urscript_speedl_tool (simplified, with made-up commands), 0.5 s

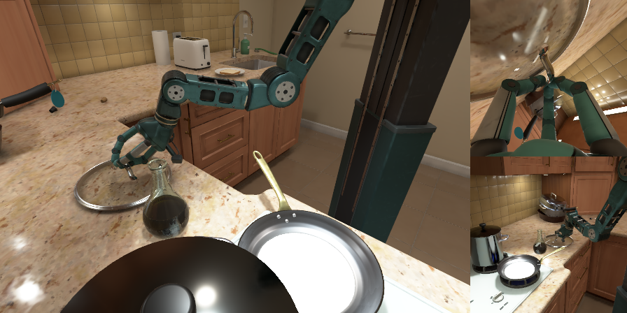R -297 356 571, -78 52 -36, -34 -82 -47, 2, tips 0 -14 152, 5 3 151, -7 4 152. Camera 415, 0 51 86, 100 0 0

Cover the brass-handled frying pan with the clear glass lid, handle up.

speedl(in_tool([-0.016, 0.050, -0.034, 0.00, 0.00, 0.00]), a=5)
rq_move(254)
set_thumb([0.000, 0.015, -0.010])
set_index([-0.019, -0.011, -0.016])
set_middle([0.018, -0.011, -0.015])
